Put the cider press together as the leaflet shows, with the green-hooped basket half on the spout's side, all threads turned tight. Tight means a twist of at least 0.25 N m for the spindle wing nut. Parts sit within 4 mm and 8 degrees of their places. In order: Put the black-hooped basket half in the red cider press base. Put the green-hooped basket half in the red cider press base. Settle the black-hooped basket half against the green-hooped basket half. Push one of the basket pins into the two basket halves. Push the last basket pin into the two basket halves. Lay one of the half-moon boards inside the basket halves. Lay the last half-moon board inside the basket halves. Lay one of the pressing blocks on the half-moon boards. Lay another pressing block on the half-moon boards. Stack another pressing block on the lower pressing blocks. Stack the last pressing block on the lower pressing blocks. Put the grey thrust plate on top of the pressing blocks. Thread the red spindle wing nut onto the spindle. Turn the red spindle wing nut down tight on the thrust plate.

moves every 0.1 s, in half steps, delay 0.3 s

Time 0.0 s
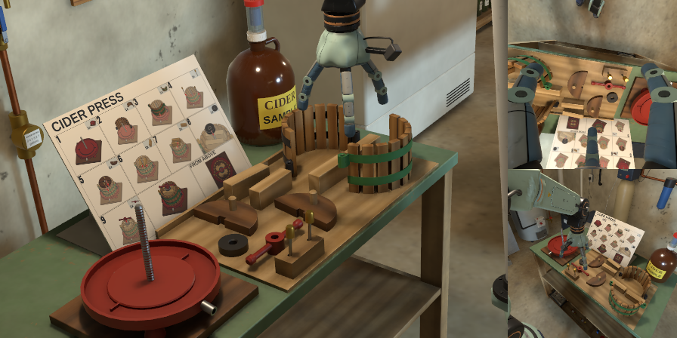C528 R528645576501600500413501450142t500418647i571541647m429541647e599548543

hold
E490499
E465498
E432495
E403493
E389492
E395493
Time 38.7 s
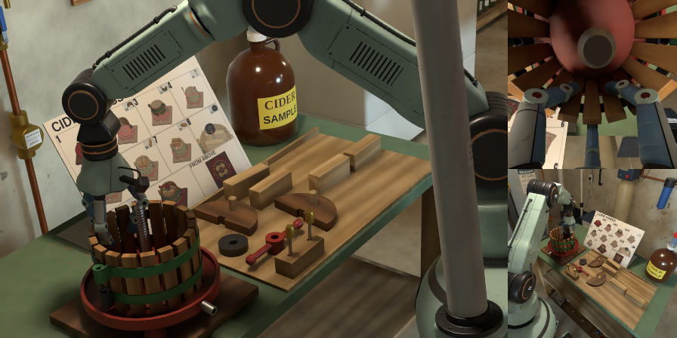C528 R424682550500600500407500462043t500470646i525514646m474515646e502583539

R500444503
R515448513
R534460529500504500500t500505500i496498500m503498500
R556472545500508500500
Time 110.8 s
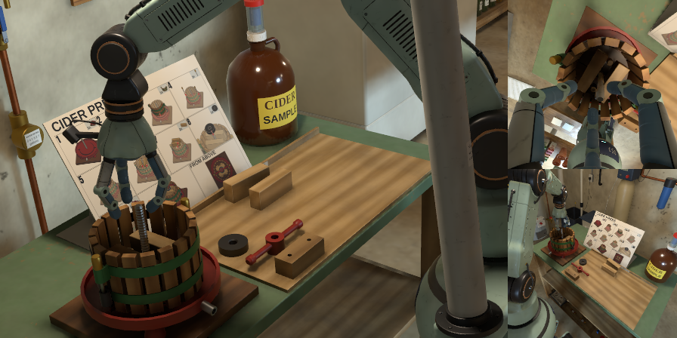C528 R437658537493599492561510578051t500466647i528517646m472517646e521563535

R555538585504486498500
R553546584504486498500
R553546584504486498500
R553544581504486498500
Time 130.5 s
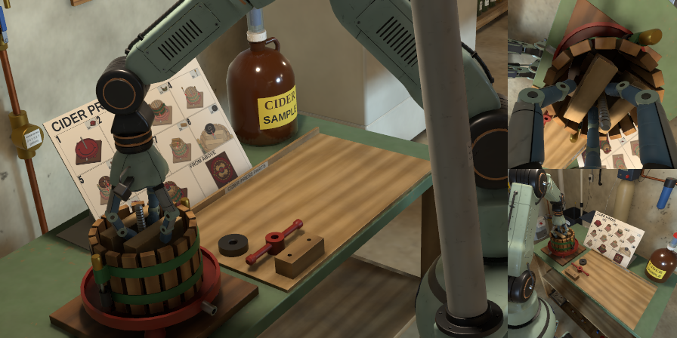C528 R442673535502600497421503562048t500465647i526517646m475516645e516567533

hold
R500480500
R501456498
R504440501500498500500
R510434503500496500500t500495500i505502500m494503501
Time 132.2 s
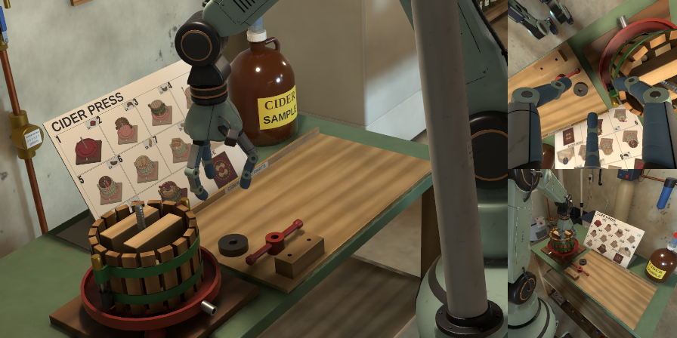C528 R473664554501600499400501510069t500458647i537521647m463521646e542552537

R495580570502474501500
R493590559502478501500
R492594539503486502500
R494592523504494501500
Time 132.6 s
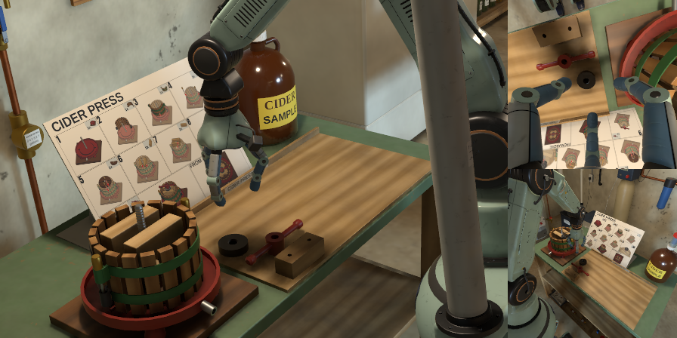C528 R475678571501600499401501484069t500458647i537521647m463521646e535557544

R496574509503498500500
R497548500
R501526498
hold
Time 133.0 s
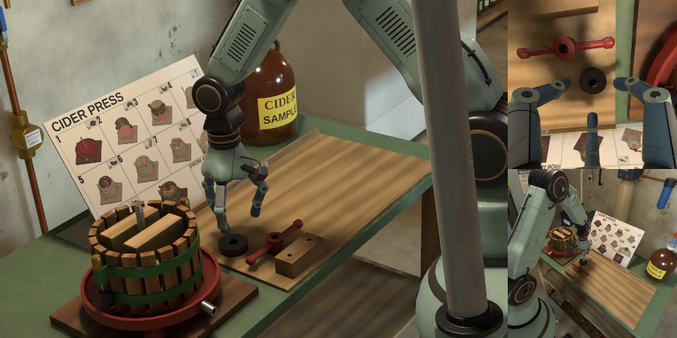C528 R474697578501600500403501475069t500458647i537521647m463521646e524567553

hold
hold
R494518501
R493536503t500501500i499500500
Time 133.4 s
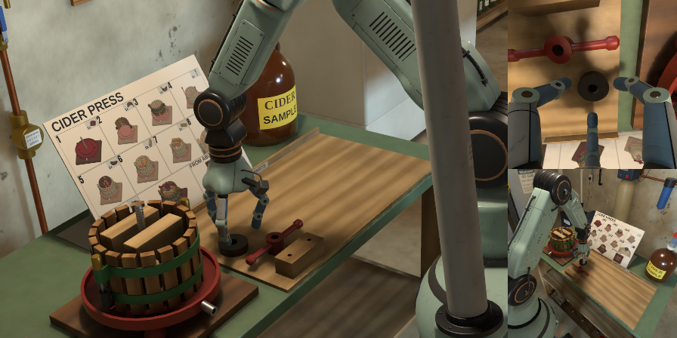C528 R474702578501600500403501475069t500458647i537521647m463521646e520570555

R496542502t500506499i493496499m506496499
R497536500t500503500i497498500m503498500
R500520500t500507498i492495498m509495498
R501506498t500499500i501500500m500500501
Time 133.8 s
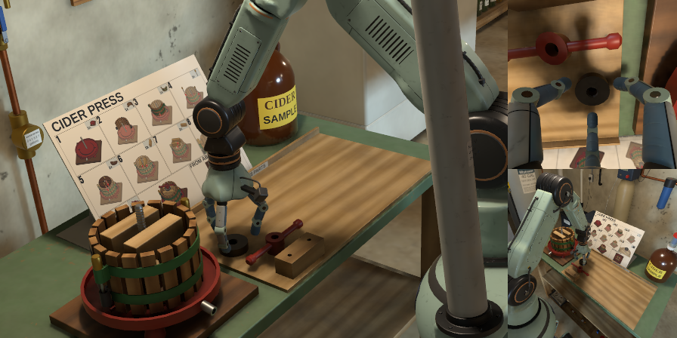C528 R473707579501600500403501475068t500458647i536521647m463521646e518573556

hold
Rt500503501i497498501
Rt500504500i497498500
Ri496498500
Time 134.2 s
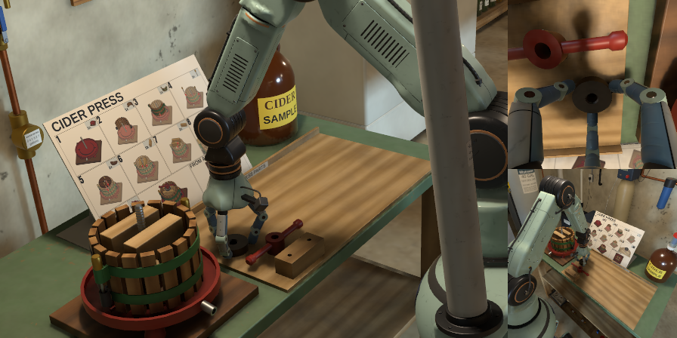C528 R473711579501600500403500475059t500462646i532518646m467519647e515576557

Rt500499500i496498500
Rt500504499i494497498m506496498
Rt500513496i484491494m517490494
Rt500522493i475486489m526485489
Rt500522492i474485487m527484488
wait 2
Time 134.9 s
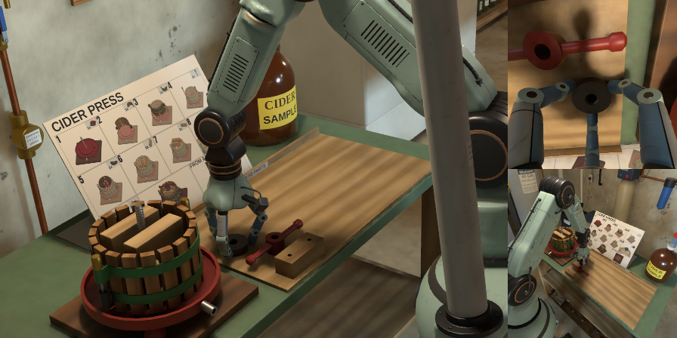C528 R473711578501600500403500475052t500466646i528516646m469518646e515576557

R500480500
R500456500
R500436500
R500424500
R498410499
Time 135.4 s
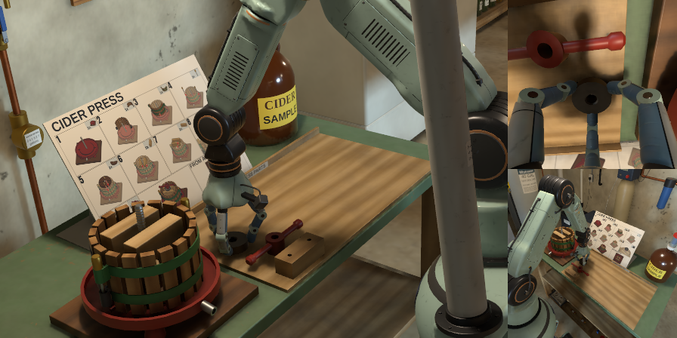C528 R473708579500600500403500475051t500467646i527516646m469518646e516575557

R497398498
R491396491
R486402482
R473410469
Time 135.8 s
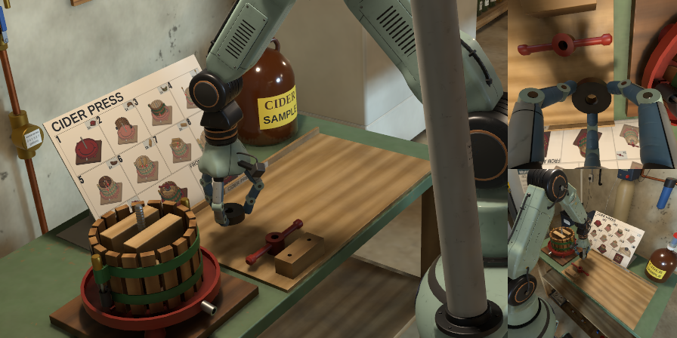C528 R473690578500600500403500475051t500467646i527516646m469518646e524566552

R461420455
R452432444
R444444433
R440458428497498500500
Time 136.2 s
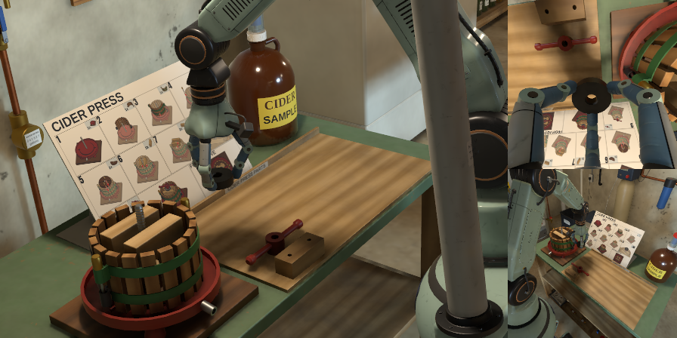C528 R467668572500600501403501475051t500467646i527516646m469518646e534557544

R437464423
R438470424
R437474423
R439486427t500521492i476484488m527485489
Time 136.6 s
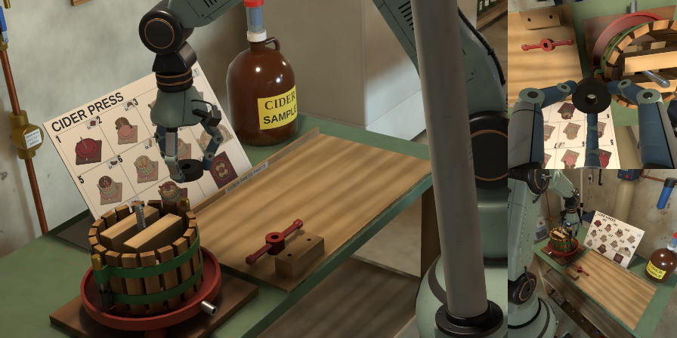C528 R456658559501600500403501475051t500467646i527516646m469518646e532557540

R446498435
R462512456
R480520476
R494514491
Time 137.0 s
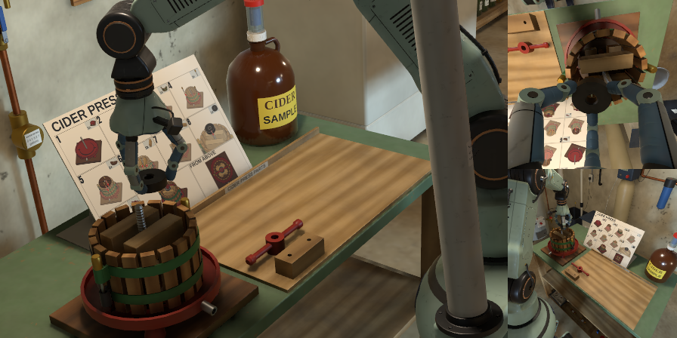C528 R443654542501600500403501475051t500467646i527516646m470518646e524561535

hold
hold
R500498500
R500500500i474486488m525484489
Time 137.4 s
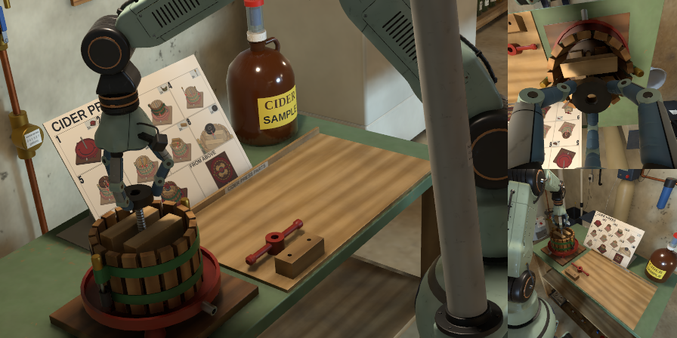C528 R439657538500600500403500475051t500467646i528515646m470518646e519564533

R500504500
R502508501
R502510501
R502508501
R500508500
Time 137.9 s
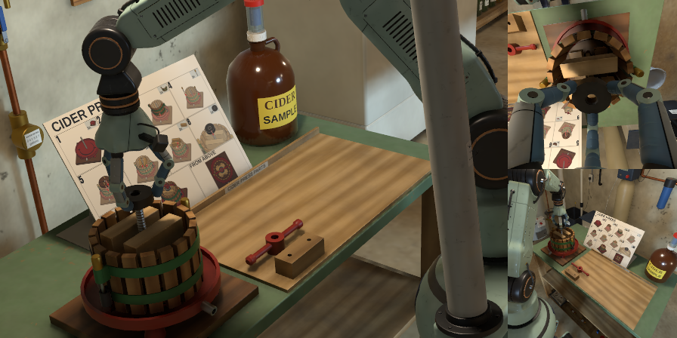C528 R439658538500600500403500475051t500467646i527516646m470518646e519564533

R500510500
R500510500500502500500
R500510500
R500510500
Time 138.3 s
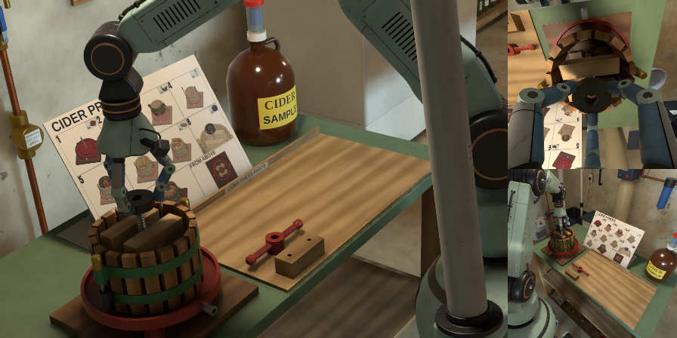C528 R439660538500600500403500475051t500467646i527516646m470518646e519565533

R500510500
R500510500
R502510501
R502510501
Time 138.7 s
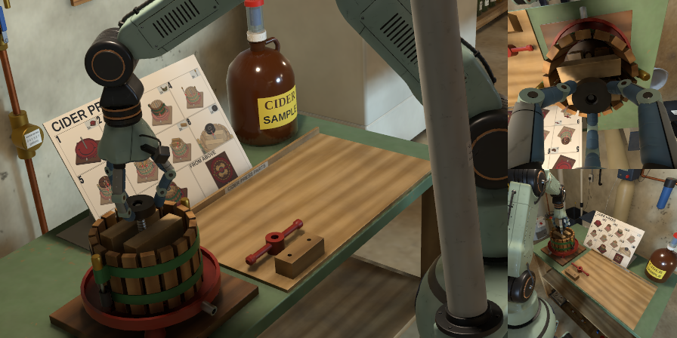C528 R439663538500600500403500475051t500467646i527516646m470518646e518566533

R500508500
R501508498
R501510498
R500510500
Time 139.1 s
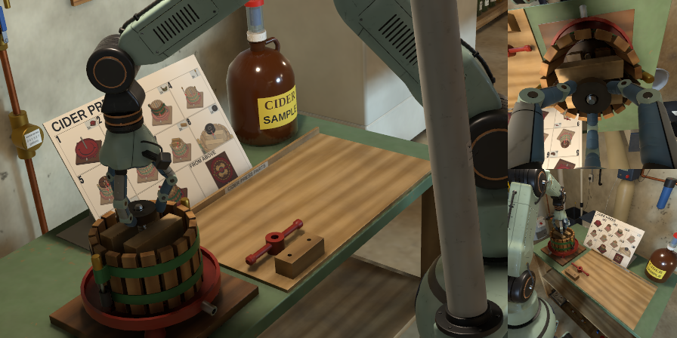C528 R439665538500600500403500475051t500467646i527516646m470518646e517566534

R500510500
R500510500
R500510500
R500506500
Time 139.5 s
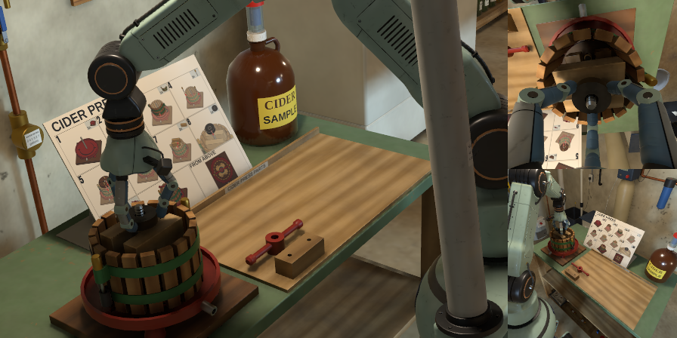C528 R439668538500600500403500475051t500467646i527516646m470518646e516567534

R500498500
hold
hold
hold
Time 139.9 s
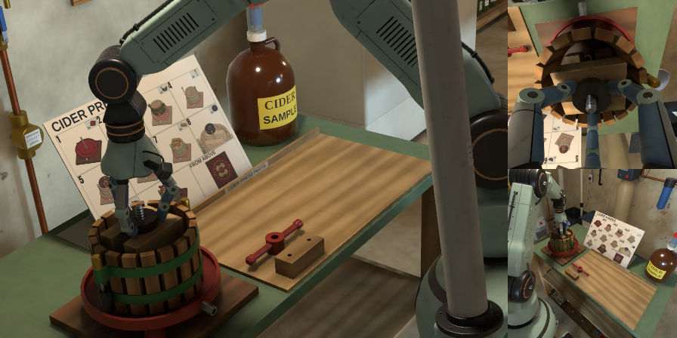C528 R439669538500600500403500475051t500467646i527516646m470518646e516567534

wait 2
R500500500t500514496i483490494m517489494
Rt500503499i496497499m504497499
Rt500498500i501501500m499501500
Rt500496500i503502500m497502500
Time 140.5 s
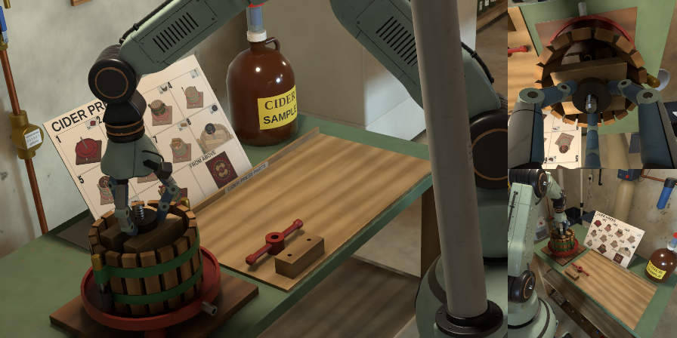C528 R439669538500600500403500475051t500467646i527516646m470518646e516567534

Rt500494500i507504500m495503500
Rt500491500i510506500m492504500
Ri508504500m495502500
Rt500496500
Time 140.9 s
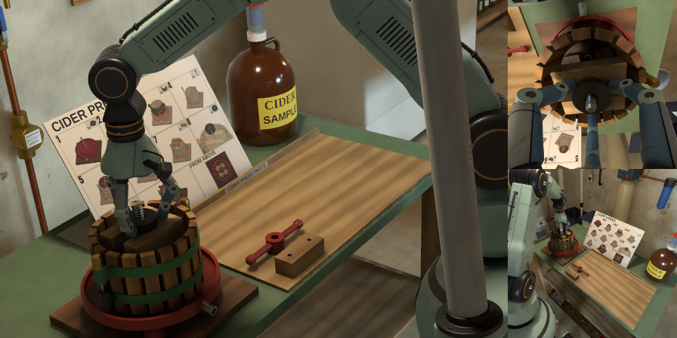C528 R439669538500600500403500475057t500464646i530517646m467520646e516567534

hold
hold
R500480500
R502460501
R513444506500498500500
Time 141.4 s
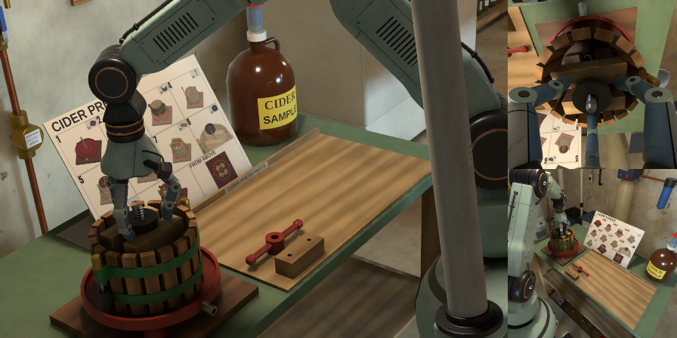C528 R439669538500600500403500475072t500456646i538522646m462522646e516567534

R526440516t500505500i495497500m505497500
R550458533500496500500t500502500i497498500m503498500
R573484549t500509499i488493498m512493498
R582504558501496498500t500504500i496498500m504498500
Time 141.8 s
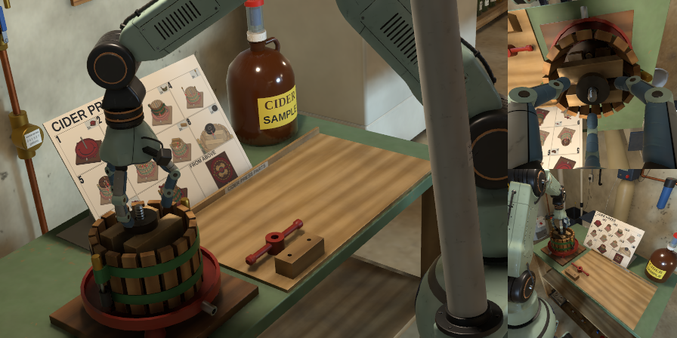C528 R440662538500600500403500475072t500456646i538522646m462522646e519565534

R581520555501494498500t500504501i496498501m504498501
R579534554500494500500t500503501i499500501m501500501
R578540553500494500500t500506499i491495498m509495498
R573548549501496498500t500502500i499499500m501499500
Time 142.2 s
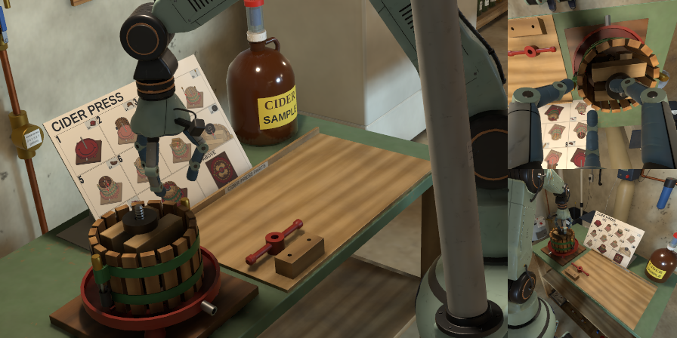C528 R454657548500600500404500472055t500463646i530517645m470517645e531557536

R570558547501496498500
R565566543501496498500m497502501
R560570540503496500500
R555578537
